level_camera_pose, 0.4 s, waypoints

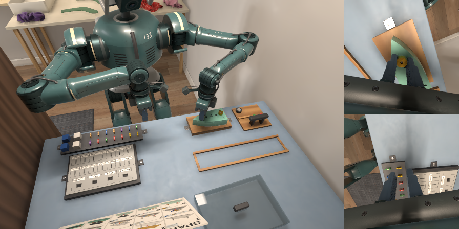R -112 592 527, -1 100 0, 35 1 -94, 23. L 135 671 597, 0 100 0, 41 0 91, 20. Base. Camera 743, 0 74 67, 100 0 0
R472648382499600500535501406023 L534668399500600500541500591020 B500500500

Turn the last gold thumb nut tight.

R472648382500600500535500406023 L534668399500600500597500525012
